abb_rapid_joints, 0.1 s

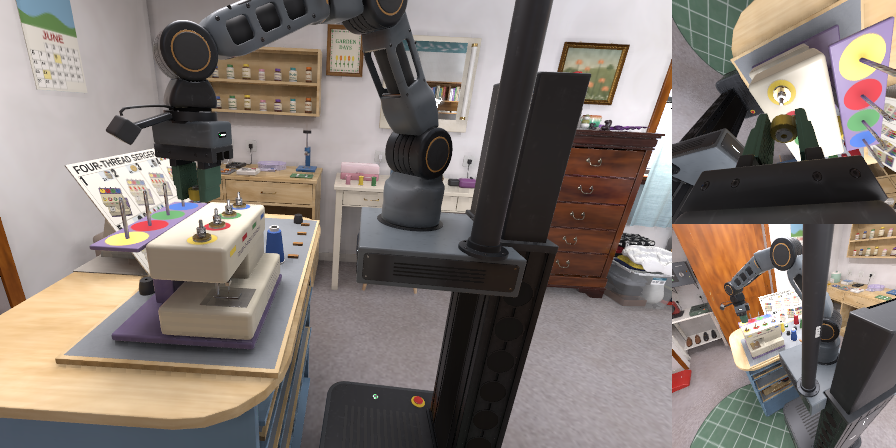R joints -40 26 92 -2 63 -39, 430 281 280, 0 -1 -100, 99 -17 0, 28. Torso joints 579. Base. Camera 179 744 406, 8 -94 -33, -99 -10 5
MoveAbsJ [-40.1,26.1,92.4,-1.6,62.6,-39.5], vmax, fine, tool0;
g_MoveTo 28.5;
Set_torso [578.6];
Set_base [0.0,0.0,0.0];

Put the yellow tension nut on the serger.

MoveAbsJ [-40.5,28.0,92.6,-1.3,60.2,-39.7], vmax, fine, tool0;
g_MoveTo 15.7;
